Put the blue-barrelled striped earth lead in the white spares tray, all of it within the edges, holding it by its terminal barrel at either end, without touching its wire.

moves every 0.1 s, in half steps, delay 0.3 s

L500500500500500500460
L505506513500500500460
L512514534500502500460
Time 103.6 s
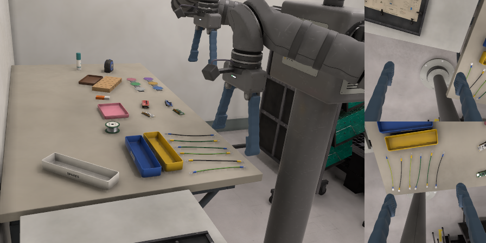C523 R523573543500600500458500591124e505531621 L538588435500600500458500591124e614541406

L522528564500504500460
L533538591500508500460
L539548611500512500460
L542552619500514500460
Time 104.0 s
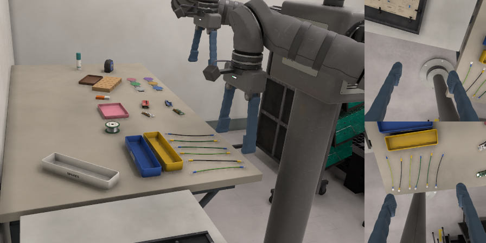C523 R523573543500600500458500591124e505532621 L539589438500600500458500591084e614541406

L544556623501514499460
L545560622501514499480e459536517
L543562620503514500500
L542564619503514500500
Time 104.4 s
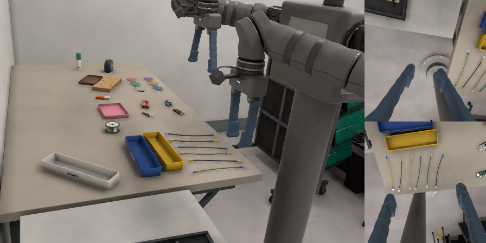C523 R523573543500600500458500591124e505532621 L545597456499600499464501593038e612543407

L542568616503514500500
L540572615501514499500
L539578611501514499500e436564547
L537584606501514499500
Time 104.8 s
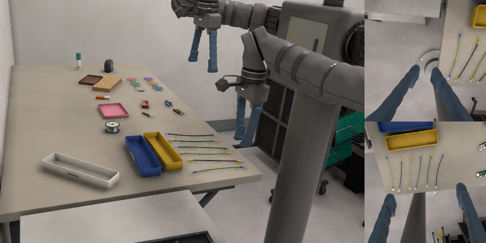C523 R523573543500600500458500591124e505531621 L552608477500600499472501596024e604549410

L536594597501514501500
L532602585501512501500
L523598566501510501500e484590546
L515586542e502580532
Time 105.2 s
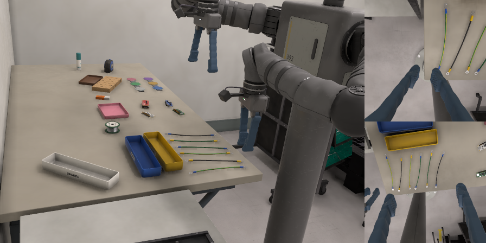C523 R523573543500600500458500591124e505531621 L558621495501600499480501598024e593559418

L508560521
L503534508
hold
hold
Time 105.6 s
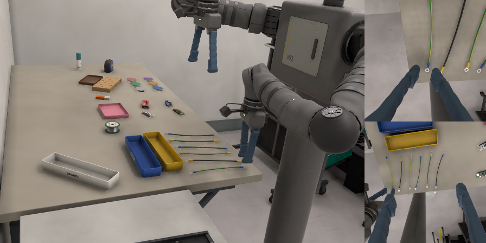C523 R523573543500600500458500591124e505531621 L562637506500600499485501599024e588573426

hold
L500500500500500500489
L500502500
L499506501
L499510501500498500500
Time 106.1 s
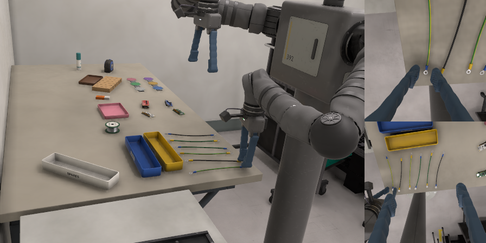C523 R523573543500600500458500591124e505531621 L562640506500600500485500599024e589577427

L499512501
L499512501
L499512501
L499510501
L499510499
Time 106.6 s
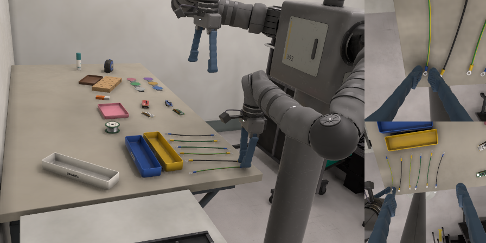C523 R523573543500600500458500591124e505531621 L562641507500600500484500599013e589578427

L500510500
L500510500
L500508500
L500500500
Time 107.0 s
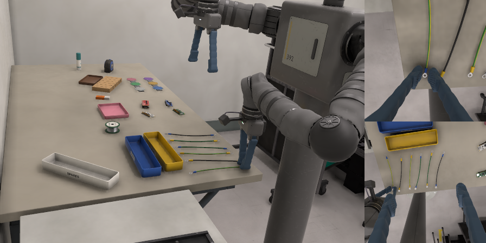C523 R523573543500600500458500591124e505531621 L562643507500600500484500599013e590579428

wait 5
L500504500500498500487
L500508500
hold
L500508497500500500500
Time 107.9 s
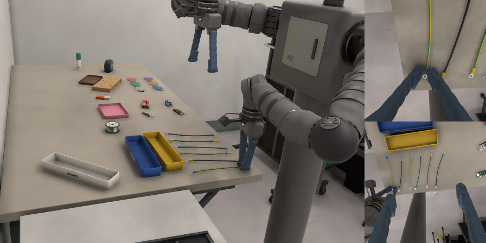C523 R523573543500600500458500591124e505531621 L562644507500600500484500599013e590579428

hold
hold
hold
L496482499
L491454497
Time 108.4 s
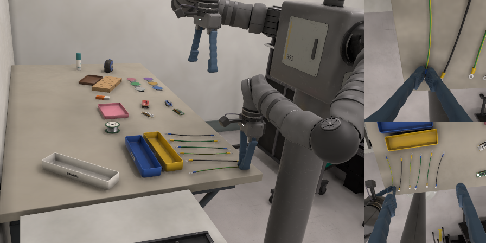C523 R523573543500600500458500591124e505531621 L562644507500600500484500599002e590580428

L486414498
L481388496e459412491
L477372495e457396493
L470366494499502499500e462390494
L453370489500508500500e469394495
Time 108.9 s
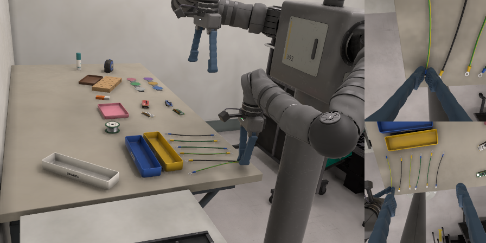C523 R523573543500600500458500591124e505531621 L561638506499600500484500599003e588575427

L434382482499514501500e477410498
L410406473499520504500e484438502
L390432465497524509500e486468506
L376462460496528510500e488500510
